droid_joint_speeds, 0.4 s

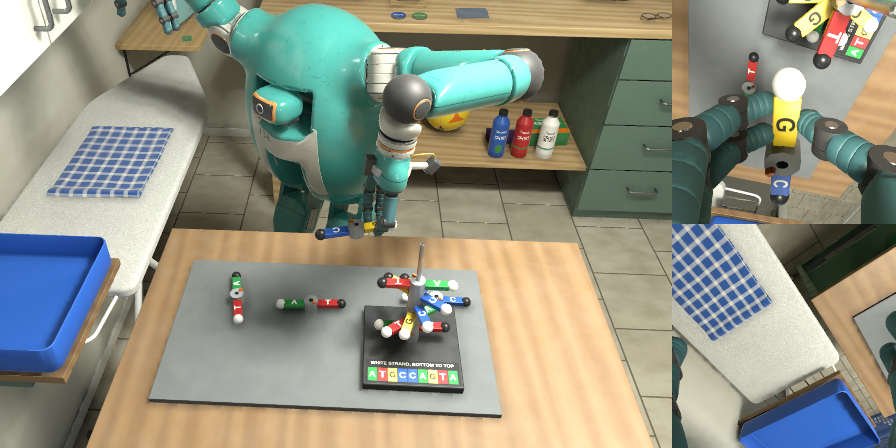R joints -10 147 64 90 -34 107 139, 313 -201 458, 0 0 -100, 0 100 0, 126, tips 0 -75 146, 12 74 147, -12 74 147. L joints 122 100 -96 95 -65 93 64, 427 431 281, 8 -11 -99, 72 69 -2, 12, tips 0 16 145, 12 -13 147, -12 -13 146. Torso joints 471. Base. Camera 1139 821 949, -64 -43 -64, -56 83 0

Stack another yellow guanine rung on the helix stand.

[0.00, 0.00, 0.00, 0.00, 0.00, 0.00, 0.00, 0.00, 0.000, 0.000, 0.000, 0.000, 0.000, 0.000, 0.000, 0.000, 0.000, 0.03, 0.27, 0.09, -0.20, -0.13, 0.26, 0.38, 1.00, 0.000, 0.000, 0.000, 0.000, -0.003, 0.003, 0.000, -0.001, 0.003, 0.000, 0.000, 0.000, 0.000]
